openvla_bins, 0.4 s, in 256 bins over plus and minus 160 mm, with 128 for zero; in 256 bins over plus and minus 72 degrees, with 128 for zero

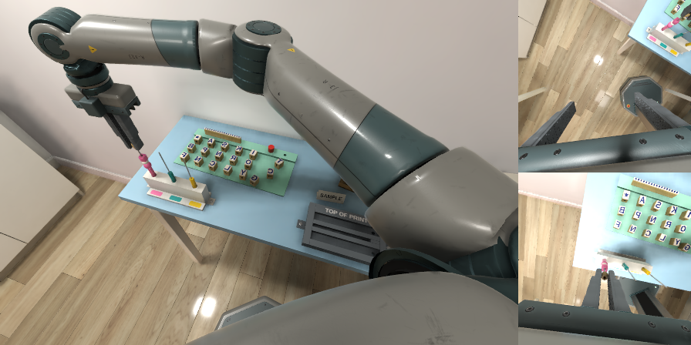R -334 -78 579, 0 60 80, 98 18 -13, 14. L -554 55 261, 0 60 80, 94 -28 21, 128. Base. Camera 633, 0 -60 -80

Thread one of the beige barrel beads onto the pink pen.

127 139 143 128 128 128 20 128 128 128 128 128 128 255 128 128 128
